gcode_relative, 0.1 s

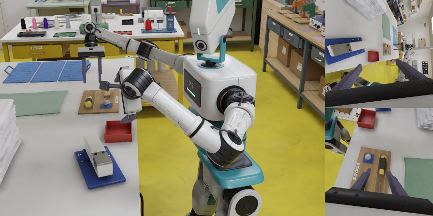R 482 -520 112, 9 46 -88, 98 -18 0, 62. L 450 174 272, 6 -84 -53, 1 -53 85, 128. Base. Camera 646 1449 791, -23 -89 -39, -97 26 -1

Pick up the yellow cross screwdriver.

T2 G91 G1 X3.4 Y-11.8 Z-4.7 A1.1 B0.6 C-0.3 S128.0
